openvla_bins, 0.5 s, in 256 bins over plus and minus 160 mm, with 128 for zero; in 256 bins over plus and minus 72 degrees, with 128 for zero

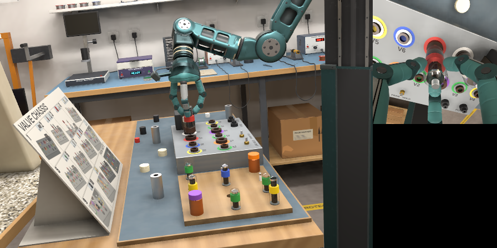R 6 -40 1293, 10 96 26, 11 -27 96, 26, tips 0 -21 152, 18 11 152, -19 11 152. Base. Camera 452, -10 -96 -26

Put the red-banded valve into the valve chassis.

129 142 132 129 127 127 19 128 129 127 126 127 127 129 127 127 128 128 128
